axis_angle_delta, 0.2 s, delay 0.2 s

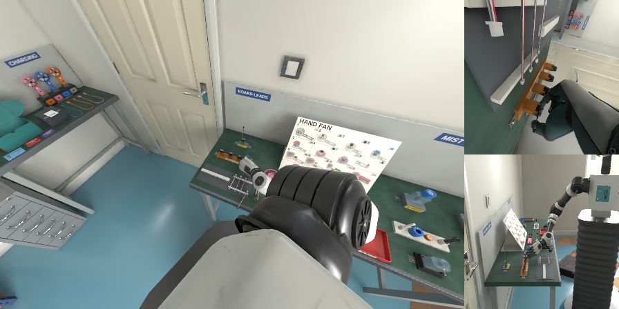R 299 -492 846, 32 -83 -45, 94 35 0, 17, tips 15 25 124, 15 70 125, 6 44 72, -10 40 64, -22 39 58. Base. Head -48 52. Camera 40 -61 1540, 41 -45 -79, -74 -67 0

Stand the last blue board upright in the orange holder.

position: -0.1 0.0 0.0; gripper: 1.2; thumb: 0.0 0.2 -0.1; index: 0.0 -0.5 -0.1; middle: 0.0 0.0 -0.3; ring: 0.0 0.1 -0.2; little: 0.0 0.0 -0.1
base: 0.0 0.0 0.0
